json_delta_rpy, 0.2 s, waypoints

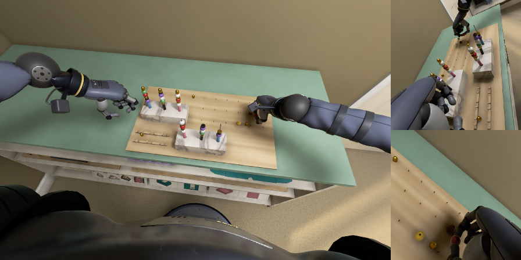R 531 -169 50, -1 7 -100, 99 14 0, 4, tips 18 33 106, 18 59 108, 6 44 66, -10 40 59, -21 39 53. L 399 279 161, -5 -4 -100, -58 81 0, 11, tips 18 -29 106, 18 -65 108, 6 -43 74, -10 -41 66, -22 -39 60. Base. Head 8 60. Camera 117 9 610, 50 7 -86, 14 -99 0

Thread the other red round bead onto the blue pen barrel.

{"right": {"position": {"x": -29.8, "y": 32.9, "z": 30.5}, "rotation": {"roll": 0.0, "pitch": 0.1, "yaw": 9.1}, "grip": 0.00, "thumb": {"thumb_x": 0.4, "thumb_y": 3.8, "thumb_z": -2.5}, "index": {"index_x": 1.1, "index_y": -6.8, "index_z": -2.9}, "middle": {"middle_x": 0.0, "middle_y": 0.0, "middle_z": -2.5}, "ring": {"ring_x": 0.0, "ring_y": 1.0, "ring_z": -1.6}, "little": {"little_x": 0.0, "little_y": 1.0, "little_z": -1.7}}, "left": {"position": {"x": -0.2, "y": 0.0, "z": -0.2}, "thumb": {"thumb_x": -0.3, "thumb_y": 0.0, "thumb_z": 0.6}, "index": {"index_x": -0.2, "index_y": 0.4, "index_z": -0.1}, "middle": {"middle_x": 0.1, "middle_y": -0.1, "middle_z": -0.3}, "ring": {"ring_x": -0.1, "ring_y": 0.1, "ring_z": -0.2}, "little": {"little_x": 0.4, "little_y": 0.3, "little_z": -0.3}}}
